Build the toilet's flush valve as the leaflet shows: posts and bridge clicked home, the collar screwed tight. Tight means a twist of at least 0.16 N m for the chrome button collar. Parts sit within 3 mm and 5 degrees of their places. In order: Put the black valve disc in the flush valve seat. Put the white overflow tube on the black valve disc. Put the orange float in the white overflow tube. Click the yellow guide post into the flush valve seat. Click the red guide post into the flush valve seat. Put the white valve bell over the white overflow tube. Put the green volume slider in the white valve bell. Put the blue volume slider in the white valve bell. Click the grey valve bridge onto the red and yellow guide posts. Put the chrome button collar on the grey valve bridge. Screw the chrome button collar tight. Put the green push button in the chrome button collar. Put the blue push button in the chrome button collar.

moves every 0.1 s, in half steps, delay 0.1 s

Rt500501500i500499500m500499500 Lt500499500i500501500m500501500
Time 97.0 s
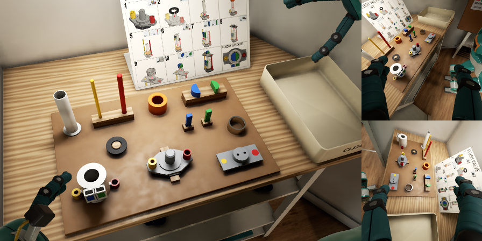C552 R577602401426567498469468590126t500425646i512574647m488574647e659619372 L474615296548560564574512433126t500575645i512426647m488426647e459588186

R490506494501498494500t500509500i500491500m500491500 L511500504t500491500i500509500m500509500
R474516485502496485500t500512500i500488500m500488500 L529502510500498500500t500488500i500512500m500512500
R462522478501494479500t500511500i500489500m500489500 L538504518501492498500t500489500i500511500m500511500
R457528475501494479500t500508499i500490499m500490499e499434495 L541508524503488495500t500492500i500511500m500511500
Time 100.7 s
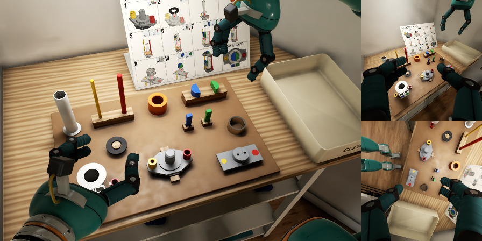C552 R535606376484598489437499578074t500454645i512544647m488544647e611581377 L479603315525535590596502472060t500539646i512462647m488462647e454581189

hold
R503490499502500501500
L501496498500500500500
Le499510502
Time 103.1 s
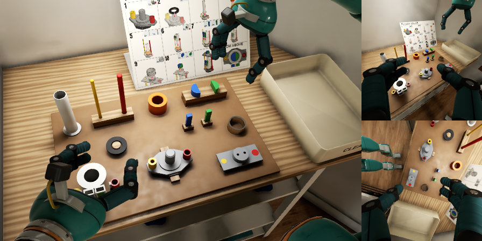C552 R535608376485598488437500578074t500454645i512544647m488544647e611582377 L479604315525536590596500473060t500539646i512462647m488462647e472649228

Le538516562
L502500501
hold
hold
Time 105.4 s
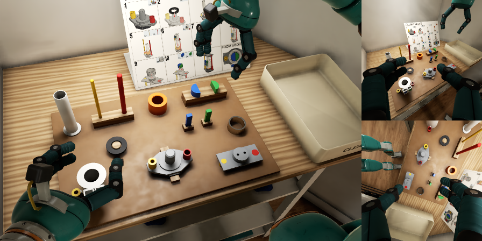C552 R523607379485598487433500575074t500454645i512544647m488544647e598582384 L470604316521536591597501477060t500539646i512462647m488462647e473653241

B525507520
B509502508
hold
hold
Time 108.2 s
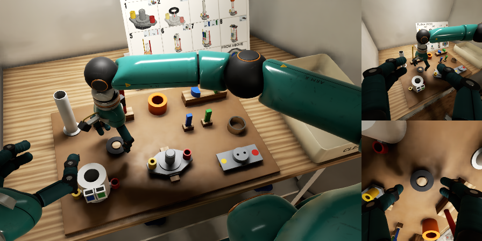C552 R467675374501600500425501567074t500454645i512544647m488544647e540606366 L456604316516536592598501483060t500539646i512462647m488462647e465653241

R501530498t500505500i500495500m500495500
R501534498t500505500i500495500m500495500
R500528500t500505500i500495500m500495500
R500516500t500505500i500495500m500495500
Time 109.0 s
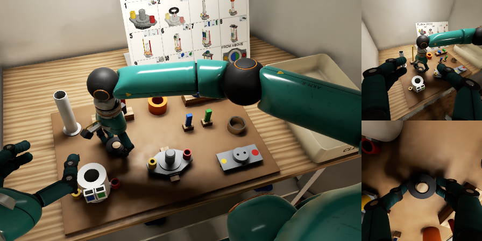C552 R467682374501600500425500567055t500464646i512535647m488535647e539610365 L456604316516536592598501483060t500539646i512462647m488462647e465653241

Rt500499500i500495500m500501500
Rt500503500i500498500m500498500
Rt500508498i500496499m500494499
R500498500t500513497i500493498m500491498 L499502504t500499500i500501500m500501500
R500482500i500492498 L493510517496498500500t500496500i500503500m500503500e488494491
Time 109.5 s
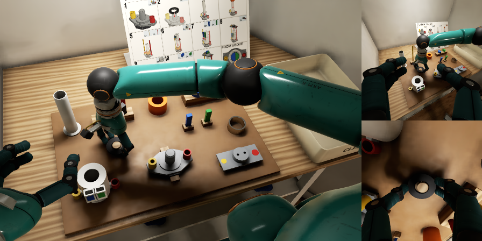C552 R467682374501600500425500567051t500465645i512533647m488534647e539610365 L456605316516536592598501483060t500539646i512462647m488462647e465653241

R502464501t500512498i500491499m500491499 L488522536489494500500t500499500i500501500m500501500e480486486
R517448496m500491499 L479536558487492501500t500495499i500504499m500504499
R534438490 L472546575486492503500t500501500i500500499m500500499
R554440483i500491498 L470554585484492502500t500501500i500499500m500499500
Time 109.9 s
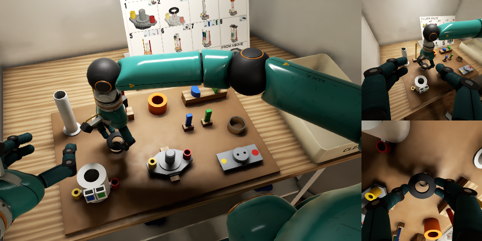C552 R469673373501600501425500567050t500466645i512532647m488533647e542606368 L452611326512543589599500487054t500536645i512465646m488465646e462651240

R567444477 L470556587484492502500i500499500m500499500e503490542
R578452473e566490550 L470558587487492501500e507490548
R583460470e567494544 L472556586487492501500e505486547
R587472470e569496538 L472558586486490503500e505482547
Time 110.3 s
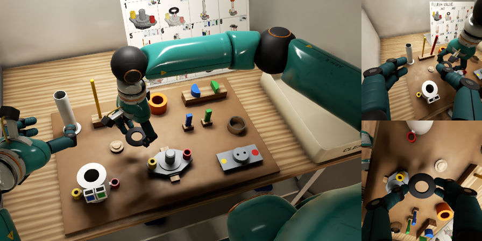C552 R484661368500600501426500567049t500466645i512532646m488533647e556602380 L445623345506553585600500493056t500538646i512464646m488464646e462649249

R587484470 L472556586488490504500e506480550
R573508473 L474560587488490504500e507478552
R553528480 L476560587488492502500e508474555
R528534490 L479558584488492502500e512470556
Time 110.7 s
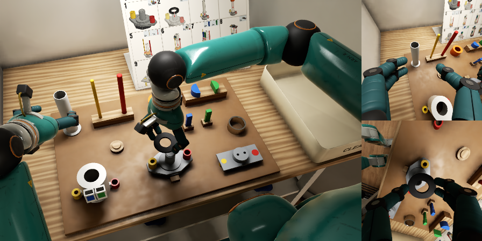C552 R501660362500600501426500567049t500466645i512532646m488533647e570602387 L438636364499561579600502500056t500538646i512464646m488464646e463644260

R507530498 L485556576490492503500e513470553
R500518500 L492546557495494502500e512478539
L497534540e511488526
L501516520
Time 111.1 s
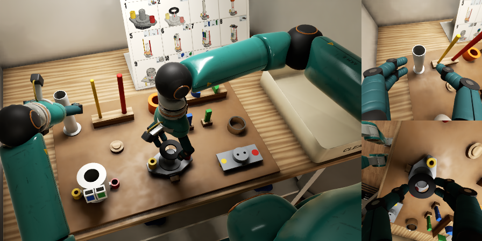C552 R504665361501600500426500567049t500466645i512532646m488533647e573605388 L435647379495566575600503504056t500538646i512464646m488464646e465638271

L500504504500500500500
R500500500
hold
R500502500 L499502502t500496500i500504500m500504500
R498506499501500498500 L498508510t500495500i500505500m500505500
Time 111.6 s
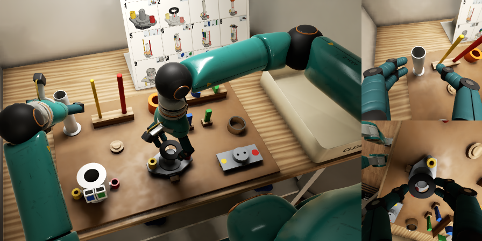C552 R504665361501600500426500567049t500466645i512532646m488533647e573606388 L435648380495566575600503504056t500538646i512464646m488464646e466637273

R497510501 L496514520t500495500
R499512502 L494518526t500495500i500505500m500505500
R500514500498498499500 L494516526t500495500i500504500m500504500
R500518500 L496516522t500495500i500504500m500504500
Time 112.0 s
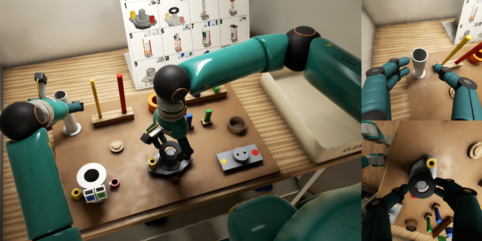C552 R503667361502600501426501567049t500466645i512532646m488533647e572606387 L433651384495566575600503504046t500532646i512469646m488469646e467635275

R500520500500500500500 L497514518t500495500i500504500m500504500
R500530500 L498510510t500495500i500504500m500504500
R500538500 L499504504499500502500t500495500i500504500m500504500
R500534500 Lt500495500i500504500m500504500
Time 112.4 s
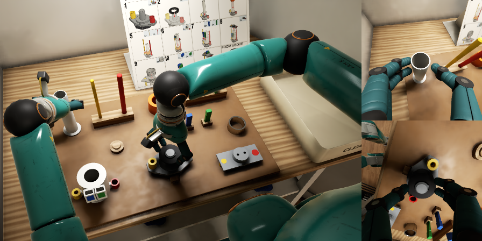C552 R503672361502600500425501566049t500466645i512532646m488533647e572609387 L433654388495566575600503504036t500526646i512473646m488473646e467632278

R500524500 Lt500495500i500504500m500504500
R500512500 L502498501t500495500i500504500m500504500
Lt500499499i500499500m500499500
Lt500495498i500503499m500502499
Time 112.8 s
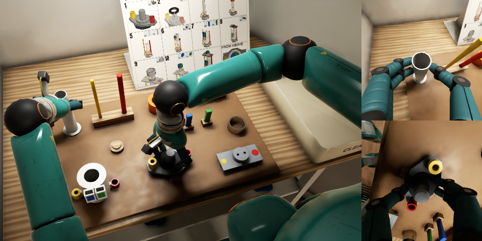C552 R503678361502600500425501566049t500466645i512532646m488533647e572612386 L433654388495566575600504504028t500522646i512476647m488477646e467632278

Lt500491496i500506498m500506498
Lt500489497i500509498m500509498
Lt500490497i500509498
Rt500509498i500494499m500493499 Lt500488496i500511497m500510497
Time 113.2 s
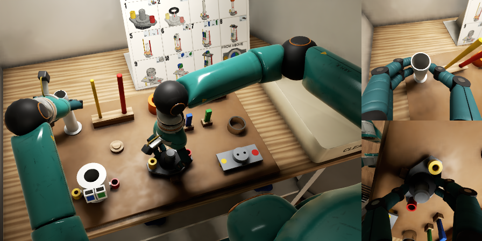C552 R503678361502600500425501566049t500466645i512532646m488533647e572612386 L433654388495566575600504504027t500521645i512476646m488477646e467632278

Rt500503500i500498500m500498500 Lt500481492i500515495m500515495
Rt500499500i500501500m500501500 Lt500480492i500516495
Rt500498500i500502500m500502500 Lt500479491i500516495m500516495
Rt500497500i500503500m500503500
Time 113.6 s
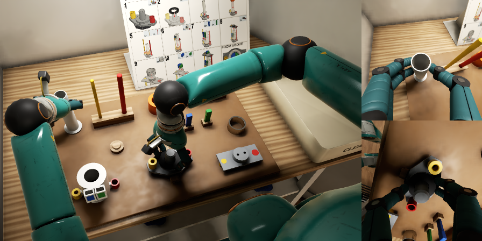C552 R503678361502600500425501566052t500465646i512533647m488534647e572612386 L433654388495566575600504504025t500520645i512477646m488478646e467632278

Rt500496500i500504500m500504500
Rt500490500i500511500m500510500
hold
Rt500494500
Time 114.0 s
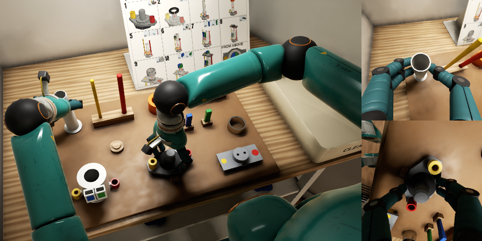C552 R503678361502600500425501566061t500460646i512537647m488539647e572612386 L433654388495566575600504504025t500520645i512477646m488478646e467632278

hold
R500498500 L500496500
R500480500 L500478500
R499460502 L506458496500502500500
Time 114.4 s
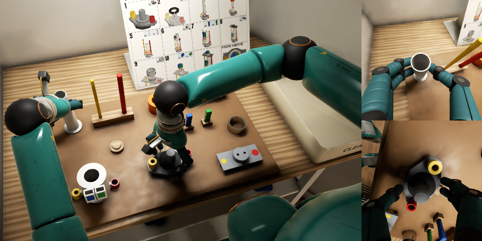C552 R503677361502600500425501566074t500454646i512545647m488545647e572612386 L433654388495566575600504504025t500520645i512477646m488478646e467632278

R502444507500506506500 L531444487498510499500e497500497
R506440517499512514500 L557442475496516500500e501512492
R513448542497522525500 L577446468496518500500e503518488
R518462563494530532500 L585452465497518501500e505520487
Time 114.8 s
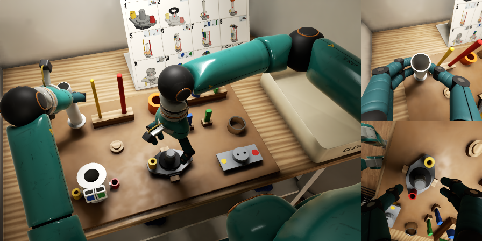C552 R504666363496600500428497570074t500454646i512545647m488545647e576606389 L440643385499567574600504497025t500520645i512477646m488478646e466632277

R520478575492532538500 L589458465497518501500e509520488
R520488581489532539500 L594464464497520501500e512520492
R518494585487530538500 L596470463498520499500e513520494
R516500584486530540500 L595472460498520499500e514518497
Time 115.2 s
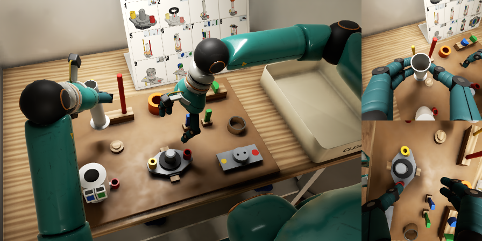C552 R507660379470595498449486585074t500454646i512545647m488545647e599605392 L460634377508568572599505484025t500520645i512477646m488478646e468637275

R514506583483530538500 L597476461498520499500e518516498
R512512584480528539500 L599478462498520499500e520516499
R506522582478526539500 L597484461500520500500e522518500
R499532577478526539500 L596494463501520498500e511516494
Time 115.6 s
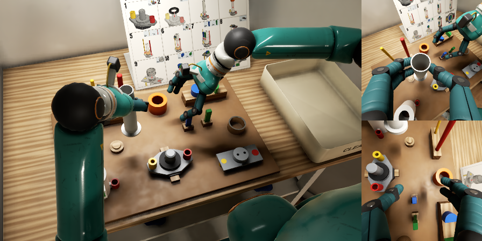C552 R510661397443582496473486595074t500454646i512545647m488545647e617607389 L481628368519569570595505470025t500520645i512477646m488478646e472641274

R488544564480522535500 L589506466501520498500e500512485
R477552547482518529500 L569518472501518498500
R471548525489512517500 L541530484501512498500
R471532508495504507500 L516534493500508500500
